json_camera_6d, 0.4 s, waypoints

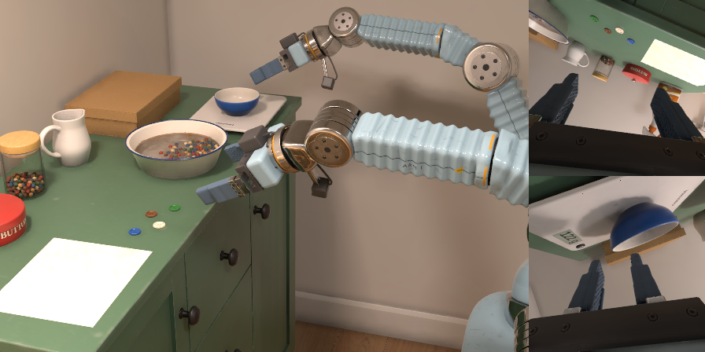R -11 -223 1915, -86 43 29, -20 24 -95, 36. L -66 -4 1332, -74 25 63, -38 62 -68, 94. Camera 717, -1 -90 -43
{"right": {"position": [-0.011, -0.223, 1.915], "rotation": [0.473, 0.872, 0.122, -0.199, 0.241, -0.950], "gripper": 0.036}, "left": {"position": [-0.066, -0.004, 1.332], "rotation": [0.562, 0.742, 0.366, -0.378, 0.624, -0.683], "gripper": 0.094}}

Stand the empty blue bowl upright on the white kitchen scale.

{"right": {"position": [0.056, -0.242, 1.886], "rotation": [0.477, 0.871, 0.120, -0.198, 0.239, -0.951], "gripper": 0.094}, "left": {"position": [-0.066, -0.004, 1.332], "rotation": [0.561, 0.742, 0.367, -0.383, 0.625, -0.680], "gripper": 0.094}}
